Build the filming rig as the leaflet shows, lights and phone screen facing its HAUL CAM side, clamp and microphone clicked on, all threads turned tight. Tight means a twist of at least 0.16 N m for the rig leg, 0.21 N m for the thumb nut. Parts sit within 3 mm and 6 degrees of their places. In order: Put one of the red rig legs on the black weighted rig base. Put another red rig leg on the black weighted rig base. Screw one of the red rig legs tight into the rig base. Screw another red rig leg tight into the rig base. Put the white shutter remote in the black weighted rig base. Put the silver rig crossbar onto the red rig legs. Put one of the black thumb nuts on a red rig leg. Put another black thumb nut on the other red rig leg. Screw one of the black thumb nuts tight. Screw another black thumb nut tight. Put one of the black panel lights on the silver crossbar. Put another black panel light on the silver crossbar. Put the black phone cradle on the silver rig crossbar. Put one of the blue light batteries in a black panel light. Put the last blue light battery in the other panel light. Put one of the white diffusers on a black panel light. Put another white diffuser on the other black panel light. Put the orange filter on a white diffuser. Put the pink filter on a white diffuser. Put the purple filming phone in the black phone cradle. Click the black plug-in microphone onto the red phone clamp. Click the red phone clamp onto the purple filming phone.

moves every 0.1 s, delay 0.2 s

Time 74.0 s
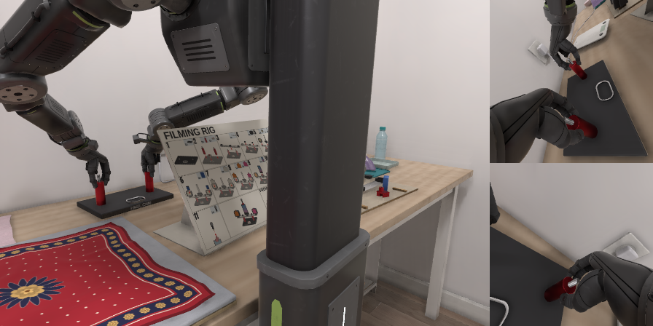C513 R419570517500600499455501589020t511522604i520556605m505554604r492534549l482534544e500499505 L391569484499600498461497408021t513477604i521444606m505443605r492466548l482466544e401495400

R500498498500474499500i500503500m500502500 L501499499500473501500t499501500i500498500m500498500
R501499499500457499500t502499500i500503500m500502500 L501499498499456501500t499502500i500498500m500497500e481482479
R502499499500452500500t501498500i500504500m500503500 L502498498500452501500t499503500i500496500m500496500
R502499500500452501500t501497500m500503500 L504498498501453499500m500497500e489487489
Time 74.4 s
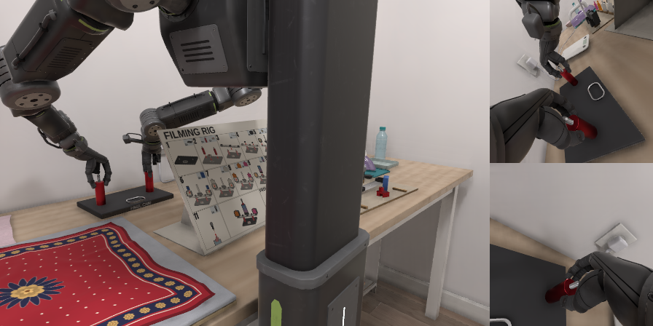C513 R418570516500600499453501588025t510520605i520558605m505557605r492534549l482534544e502498506 L391570483499600498464498407025t513479605i520441606m505441605r492467549l482467544e399494397

R502500500500454501500i500501500r500500501l500500501 L504499499502455499500m500499500e499508488
R502499500499454501500t501499500r500500503l500499502e505478514 L503499500502455499500t500501500r500500501l500500501e507523489
R502499499499454500500m500501500l500499504 L500498500502453501500m500501500r500500503
R502498499499454500500 L499497500502453502500l500500501
